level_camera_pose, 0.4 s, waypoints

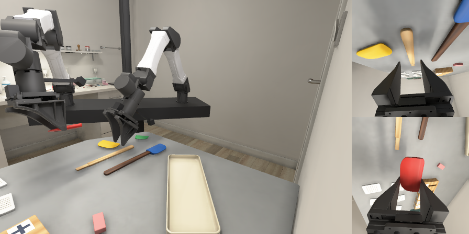R -307 189 474, 20 95 -25, 79 -31 -54, 45. L -195 300 630, -41 76 -51, 77 -1 -64, 45. Camera 346, 1 30 95, 100 -3 0
R423547369520595475579469446045 L451575407459576449577499436045

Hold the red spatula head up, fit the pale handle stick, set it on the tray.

R424547367521594474573467440042 L451575406458574448577499436045
